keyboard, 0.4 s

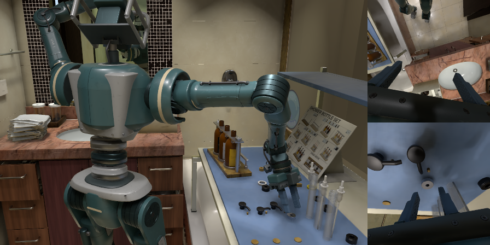R 363 557 907, 24 91 -35, 82 0 57, 41. L -308 48 1436, 0 100 0, -90 0 43, 110. Base. Camera 1462, 0 28 96, 100 0 0

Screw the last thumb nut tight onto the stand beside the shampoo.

R> f21 s1
